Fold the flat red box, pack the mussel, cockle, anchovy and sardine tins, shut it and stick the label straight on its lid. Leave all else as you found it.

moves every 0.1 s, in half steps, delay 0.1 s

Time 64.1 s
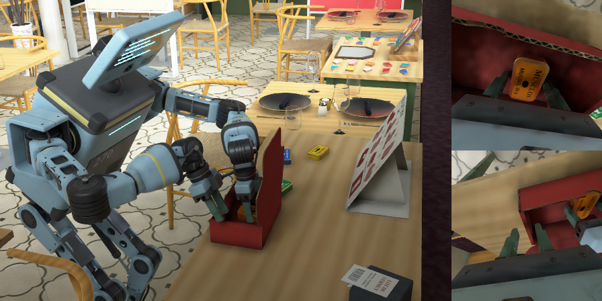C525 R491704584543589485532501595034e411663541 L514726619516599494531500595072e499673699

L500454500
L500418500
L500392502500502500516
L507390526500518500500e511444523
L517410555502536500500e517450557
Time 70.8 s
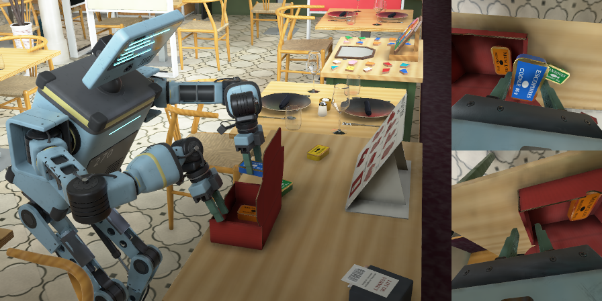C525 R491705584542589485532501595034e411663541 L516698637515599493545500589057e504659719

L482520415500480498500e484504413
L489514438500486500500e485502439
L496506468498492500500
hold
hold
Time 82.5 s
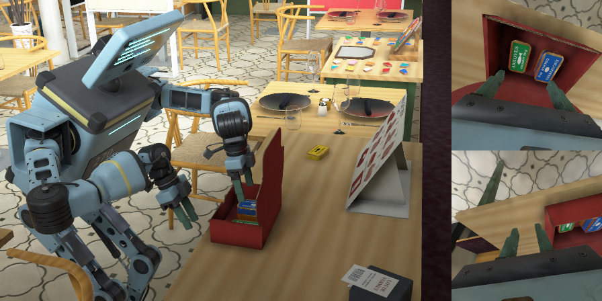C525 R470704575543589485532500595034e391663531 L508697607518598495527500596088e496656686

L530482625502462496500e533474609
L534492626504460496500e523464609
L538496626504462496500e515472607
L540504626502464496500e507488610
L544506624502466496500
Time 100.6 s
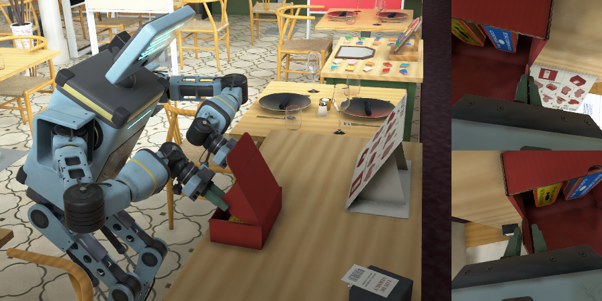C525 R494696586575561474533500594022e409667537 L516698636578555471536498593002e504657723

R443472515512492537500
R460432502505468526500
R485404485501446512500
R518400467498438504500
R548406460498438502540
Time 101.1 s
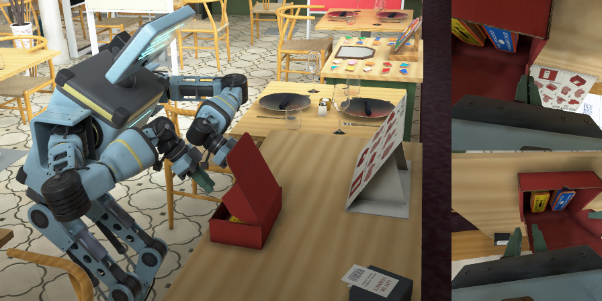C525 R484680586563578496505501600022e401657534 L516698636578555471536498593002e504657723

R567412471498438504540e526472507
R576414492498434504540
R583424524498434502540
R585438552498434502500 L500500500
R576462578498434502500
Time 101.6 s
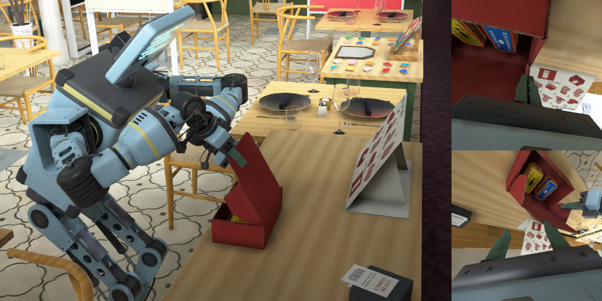C525 R504657585551580532446501584076e411650538 L516698636578555472535498594002e504657722

R565484599498434502500
R553504610498436502500e604490577
R535522608498442502500e584494572
R496546588498460502500
R465564562500476500500
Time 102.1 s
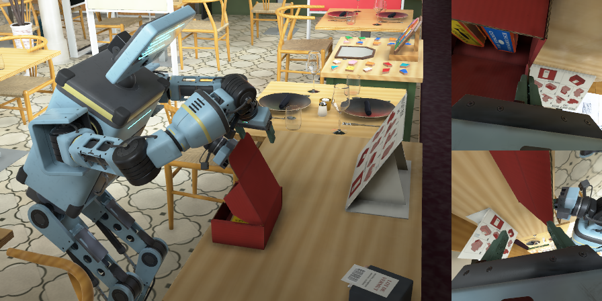C525 R517657613523582553408500539080e440646557 L516698636578555471536498593002e504657722

R462564532
R477570517500498500500
R494570508
R502568502498504496481
R502558498
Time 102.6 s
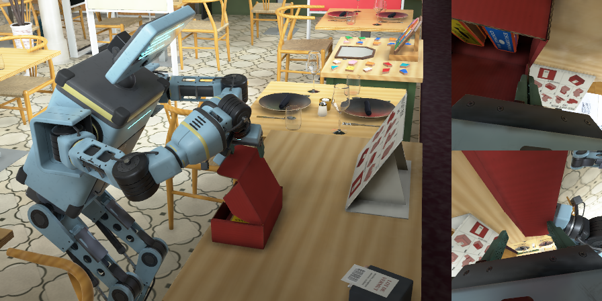C525 R510673620517582555405499531081e439656555 L517699637579554471535498594002e504658723

R508560496496504492473e483524487
R520564491491504484500
R522556495489502477485
R514536495489502473500
R508532496489500471490
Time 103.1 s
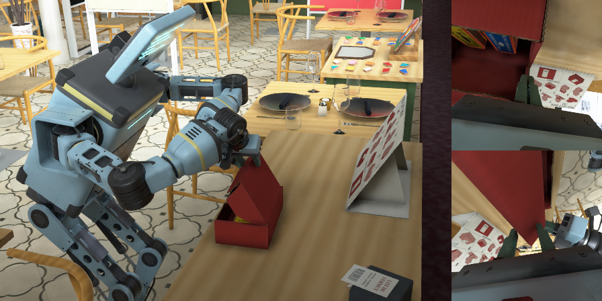C525 R513681619529581552406514532038e435661552 L517699637580554472535497594002e504657722

R508528496489500473490
R508526496489500479490 L500494496
R510522494491502482490
R508520496493502488490
R504516496496500496500
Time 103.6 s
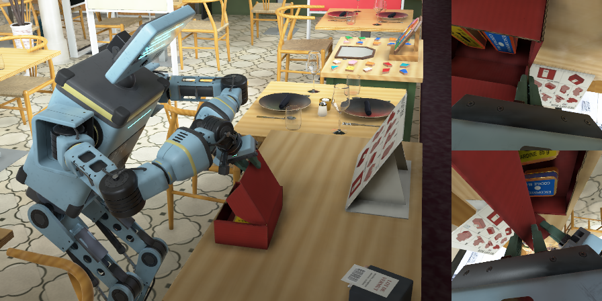C525 R516682618550574544414540530016e430664548 L516699637579554472535497594002e503657722

R500518498498500502500
hold
hold
L500496494494490500520
L498496494494482504500
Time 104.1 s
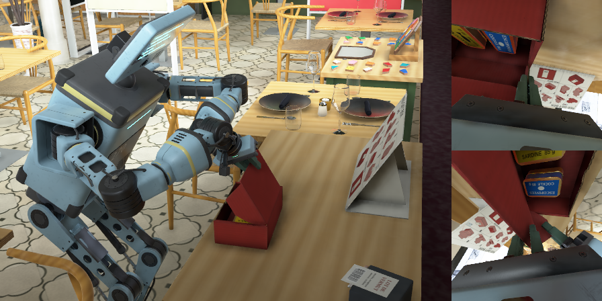C525 R517683618551574544414542530014e430664548 L516699637579555473534497594002e503657722

L480494501499488514500
R500510496 L458498510505496526500e500494498
L445494517510498536500e500488498
L441482521512500541500e500484502
L458464544510500536500e506456536
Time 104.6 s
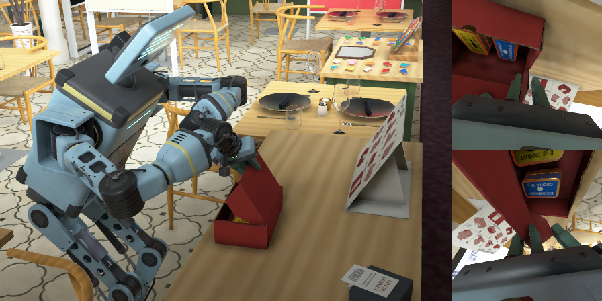C525 R516684618551574544414541530013e430665548 L506697639568571482526500597022e503657718

L485452571507500526500e507448566
R500506498500494508500 L510460590505500518500e506470590
R496508500503488512510 L529476597502500510500e503488608
R482516505503490514500 L537484600502500506500
R466526508503496516520e492500494 L537484596502500504500
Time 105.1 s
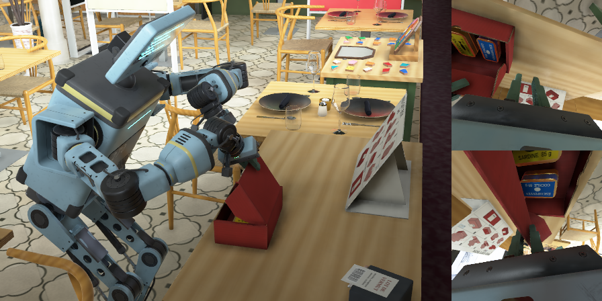C525 R515684618544576548410536525021e431665549 L507688660553583485527500596022e504649737

R460534510503500516500 L528488579500498504500
R462540508503502514510 L519492555
R468548506503502512500 L511496529502500502500
R478548503502500508515
R486552501
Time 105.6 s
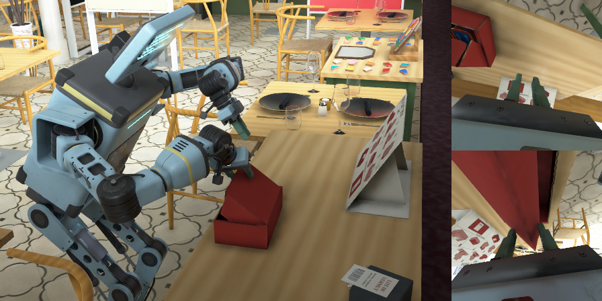C525 R506693621535579550407525525052e428667547 L512685676551585486526500596022e501650758

R490548498500502502521
R480538501
R470526505500502502517
R470522507500500502500
R476526505
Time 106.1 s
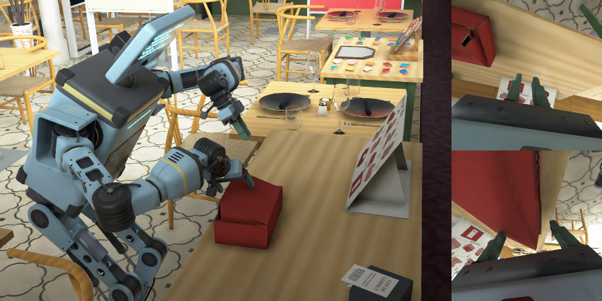C525 R501702622535579551406525525092e425672546 L512685676551585486526500597022e501649758

R482528501
R488526501
R494528500e496504498
R496532500
R498524498
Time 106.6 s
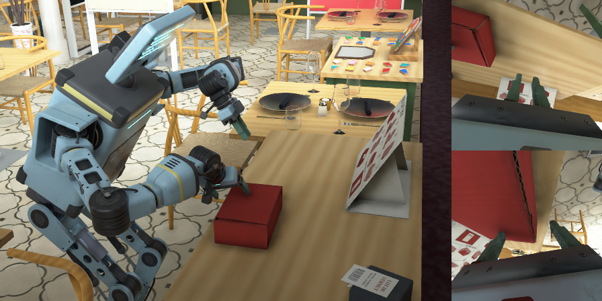C525 R498709623535579550406525525092e422674545 L512685676551585486526500597022e501649758

hold
hold
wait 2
R498484498 L509500526500500502500
R500456498 L519502555502502506500
R502418500 L526502587502502510500
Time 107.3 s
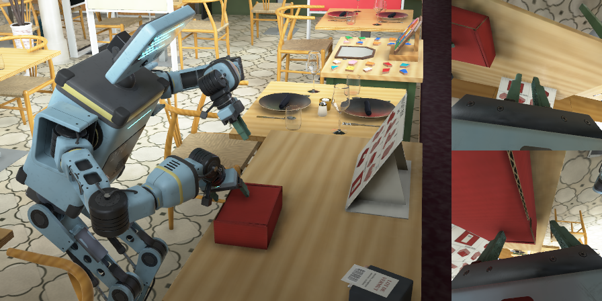C525 R498709622534579550406525525092e422675544 L513685678551585487526500597022e500650760

R502400500 L531502609503504512500e447504611
R502410500 L534502618505504514500
R500436500 L536500618505504514500
R500468498 L536502616505504514500
L534502614505502512500
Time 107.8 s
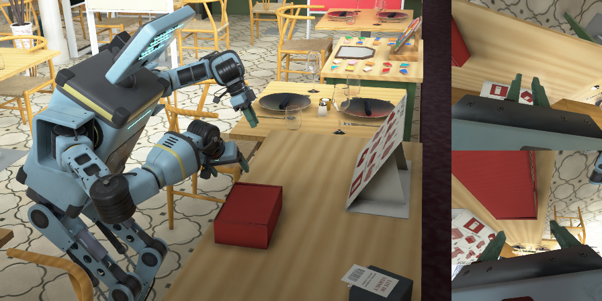C525 R498687623534580550406524525092e425665545 L522685706540591488530500596022e486652787

R502500500 L529502595502502510500
L519500565502502508500
L510500534
hold
hold
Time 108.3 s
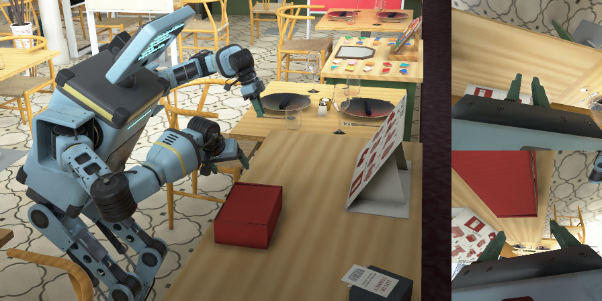C525 R498686623534579550406524525092e425665545 L528686728532594489532500595022e474654799

hold
hold
B501500500
B510500499
B524501498
R506504498 B537501498
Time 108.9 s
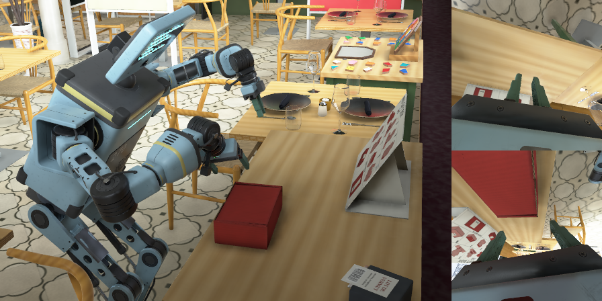C525 R499686622534579550406524525092e427665544 L529685728533594489532500595022e476654799

B541501498
B535501498
B520501499
hold
L492496504
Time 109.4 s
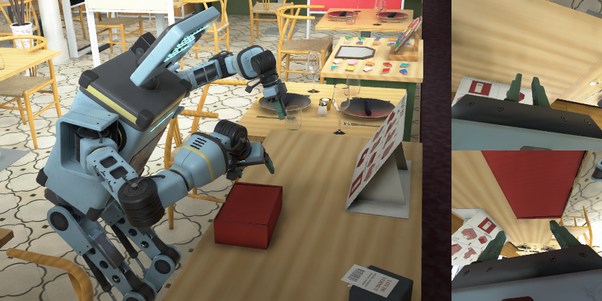C525 R517687616534580550406524526092e443665539 L548686721532594489532500595022e494654793

hold
hold
hold
hold
hold
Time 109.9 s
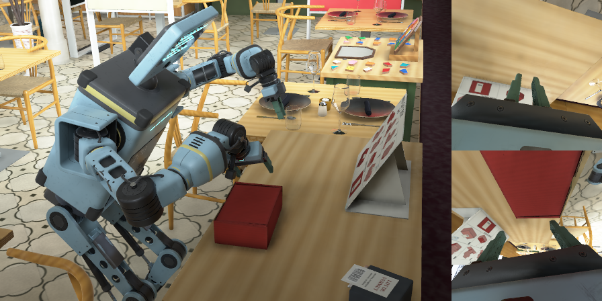C525 R516686616534579550406524526092e442665539 L547686722532594489532500595022e493654793

R511506475494506496460
R528514449486512491460
R540520420477520485460
R549524399471526479500
R553526389469528477500
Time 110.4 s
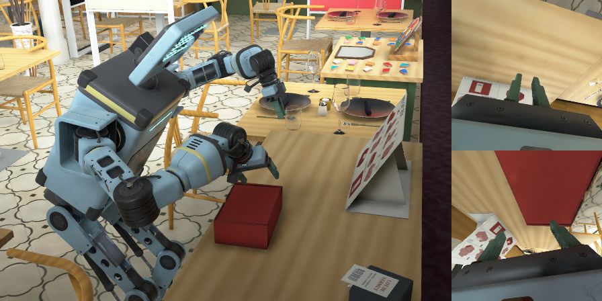C525 R521689606543581539411533531092e440665538 L547686722532594489532500595022e493654793

R555526389469528479500
R555524387469528479460e486500493
R553524387467528480467e492502496
R553522387467528478500e498508500
R553522389467528478500
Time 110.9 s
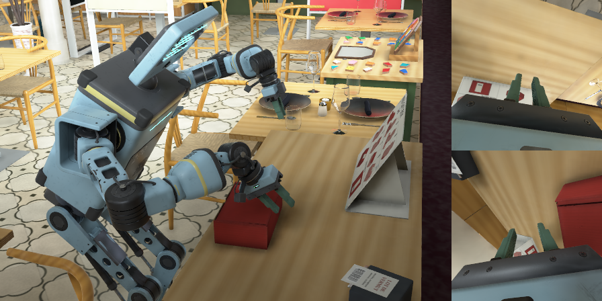C525 R536695575565576500430560539037e435665535 L547686722532594489532500595022e493654793

R551520389469528477500
R551522389469528477500
R551520389467528478500
R547520394469528479500
R538514414475522483500
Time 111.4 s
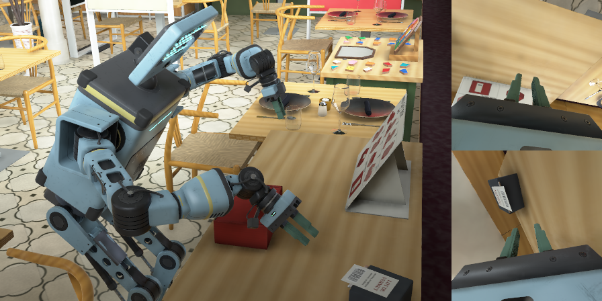C525 R550701544573556461454583533031e438671538 L547686722532594489532500595022e493654793

R527510441481516487500e521512515
R515506469490510492500
hold
hold
hold
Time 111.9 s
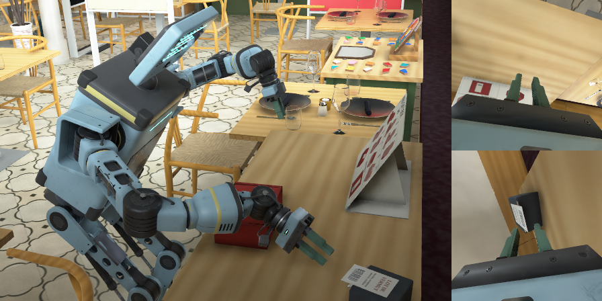C525 R556703530572542444467591526031e443674541 L547686722532594489532500595022e493654793

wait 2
R511510489
R525520477
R542520464
R552512457
R544504466
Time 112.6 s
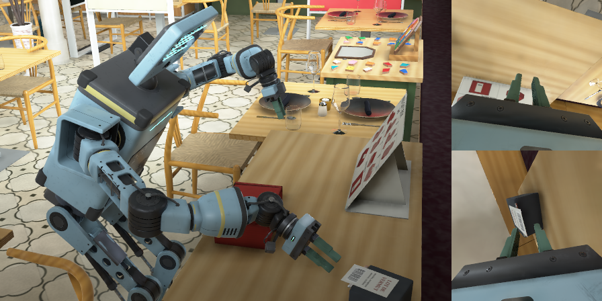C525 R562707525572542444466591526031e447676544 L547686722532594489532500595022e493654793

R529498477500502500484
R513492489
R504490496500500500477
R500492500
R500494500
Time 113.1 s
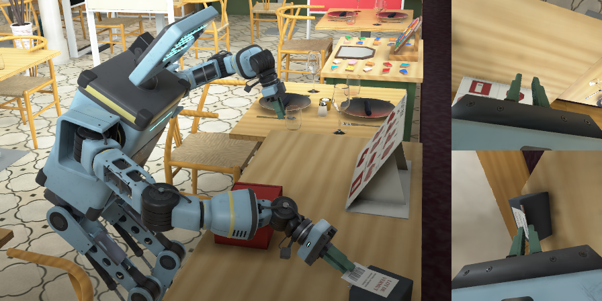C525 R569706520571543444466590526002e453675549 L547686722532594489532500595022e493654793

hold
hold
R500500500500500500500
hold
R500498500
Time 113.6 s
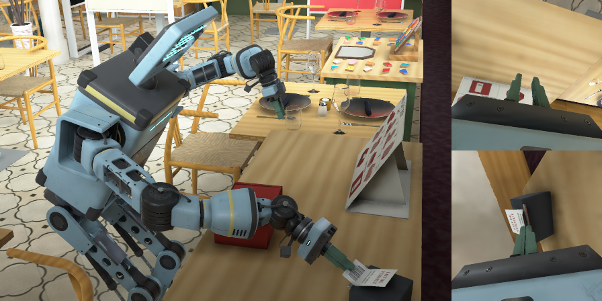C525 R569705519571542444467591526000e453675549 L547686722532594489532500595022e493654793

R496478502
R494452506
R485424511e485462479
R473412517e479456473
R449428527e458468464
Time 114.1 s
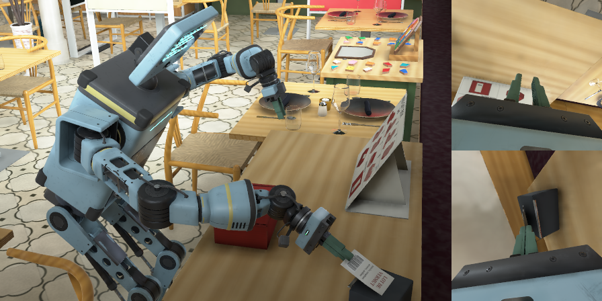C525 R567696521571542444467591526000e451670546 L547686722532594489532500595022e493654793

R429460531e442484459
R429486525
R447502517
R472508507
hold
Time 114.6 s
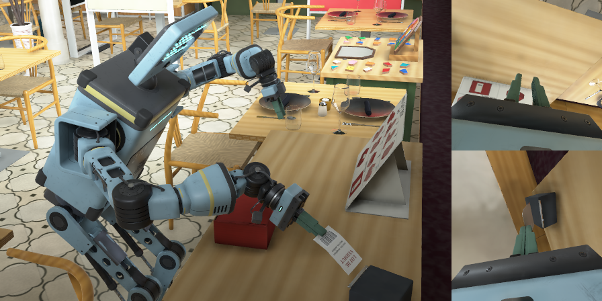C525 R551685528571542444467591526000e438666537 L546686722532594489532500595022e493654793

hold
R500500500
B499500500
B491500500
B477501500
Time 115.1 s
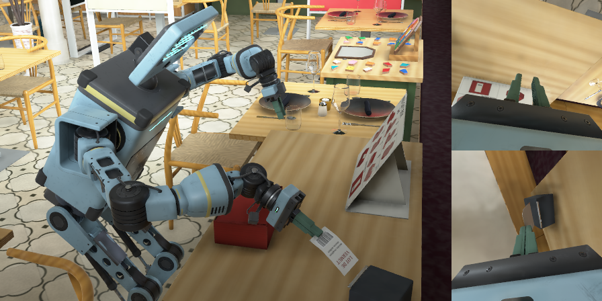C525 R550686528571542444467591526000e437666536 L547686722532594489532500595022e493654793

B462501500
B451501501
B446501501
B449501501
B457501500
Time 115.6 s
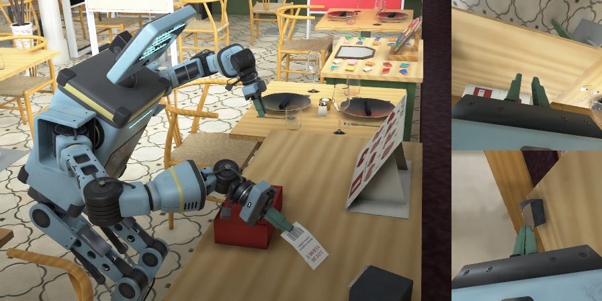C525 R530686535572542444467591526000e418666544 L526685729533594489532500595022e473654801

B470501500
B485501500
hold
hold
hold
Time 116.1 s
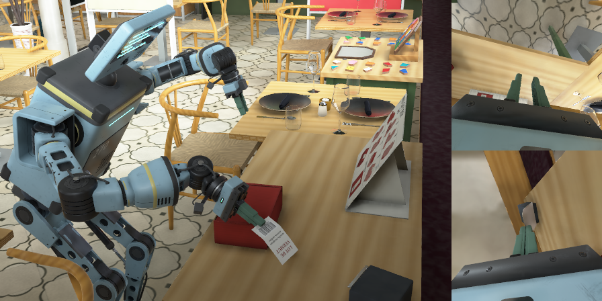C525 R517685541572542444467591526000e404666549 L513685734533594489532500595022e460654806

hold
hold
hold
hold
R495500524
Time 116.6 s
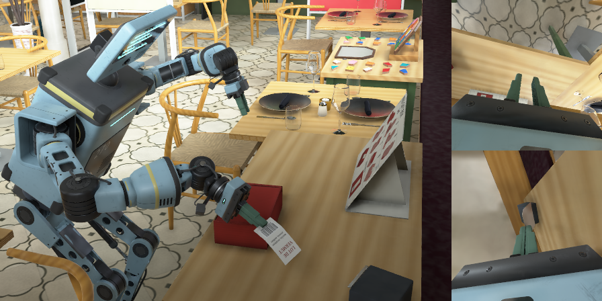C525 R518686540572542444467591526000e405666549 L514686734532594489532500595022e460654806

R487500555500498500500
R484498587500492500500
R481496609500484500500
R482492619500476500500e504498502
R484490621500472500500e508492504
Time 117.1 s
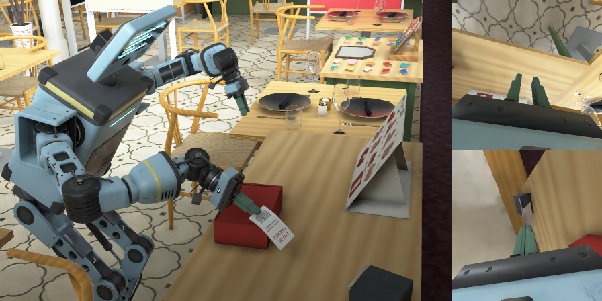C525 R514685558575542449465591524000e406667549 L514686734532594489532500595022e460654806

R484490621502470500500
R482496621502472502500
R478504621500474502500
R476510615500478500500e529508519
R478516591500488500500e529510519
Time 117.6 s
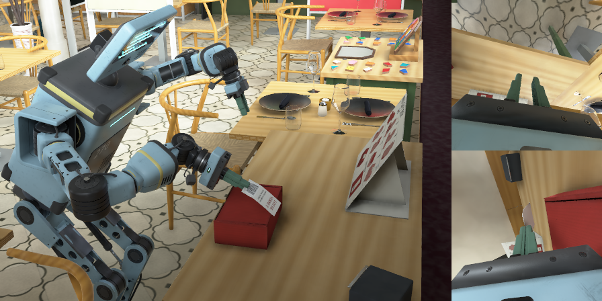C525 R509684592585543470460590514000e410668552 L514686734532594489532500595022e460654806

R483516563500496500500e527508519
R490510533e515506511
hold
hold
hold
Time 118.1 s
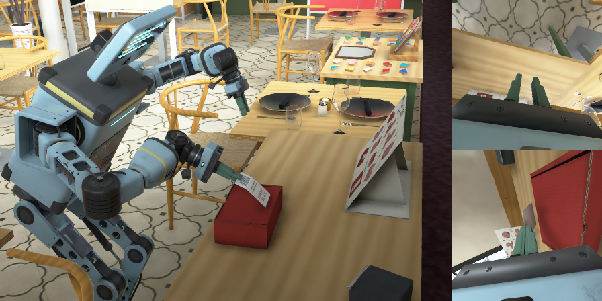C525 R505687606587542475459591512000e415669556 L514686734533594489532500595022e460654806

R500510496
R496518494
R494522492
R494522494
R494522496
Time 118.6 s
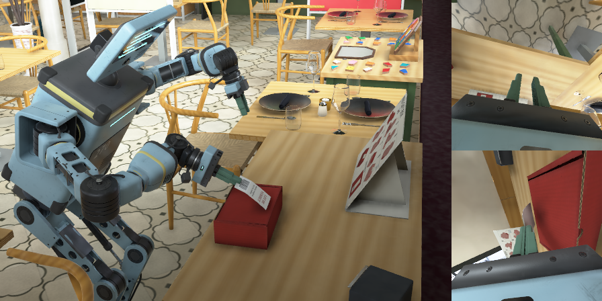C525 R504690605587542475459591512000e414671555 L514686734532594489532500595022e460654806

R494520500
R490520504
R486520505
R486524505
R486528503
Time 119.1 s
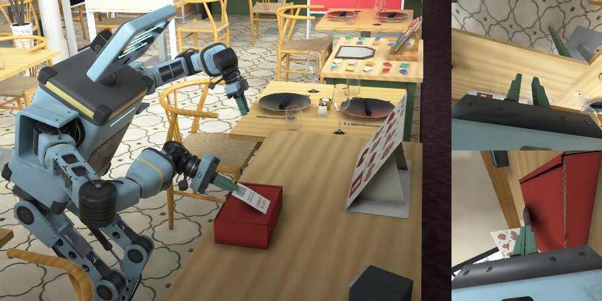C525 R502696605587542475459591512000e412674555 L514686734532594489532500595022e460654806

R488530503
R492526502
R494524502
R496518502500500500514
R498506500
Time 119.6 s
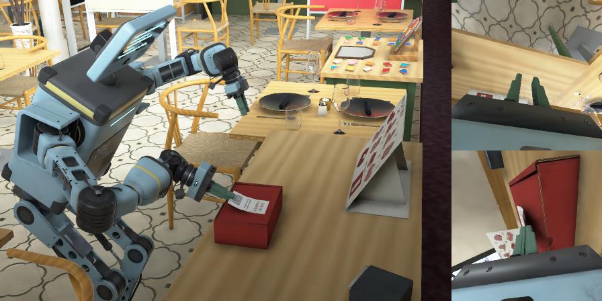C525 R499703606587542475459591512000e410679555 L514686734532594489532500595022e460654806

R500494500e504490500
R500492500
hold
hold
R492496502
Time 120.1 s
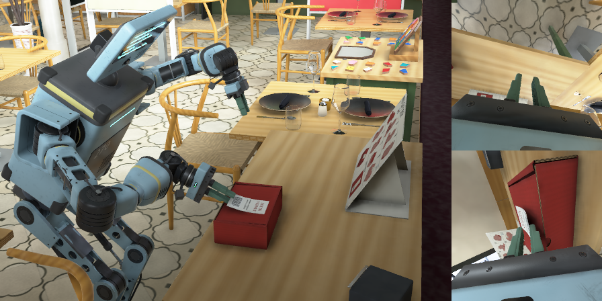C525 R499703606587542475459591512014e411678555 L514686734532594489532500595022e460654806

R480492505
R468488508
R468482508502502504486
R506474498505502522500e512490503
R549466488510500542500e535490520
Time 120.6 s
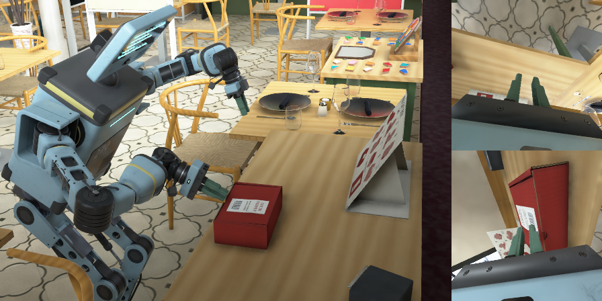C525 R493701608586544475458590512004e409677554 L514686734533594489532500595022e460654806

R575482484514498549500e550484532
R585506482514498547500
R587528480512500539500
R583544480508500532500
R557544485505500518500
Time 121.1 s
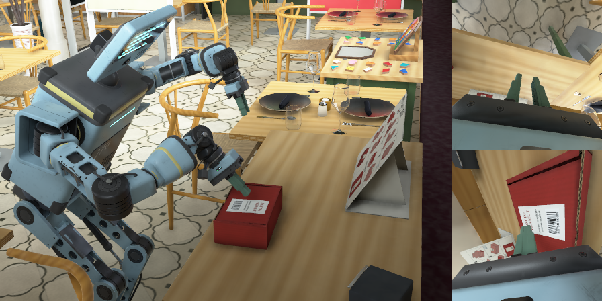C525 R512699603562577483426564521000e422673562 L514686734533594489532500595022e460654806

R524534493
R502526498500500500500
R498520498
R500514500
hold
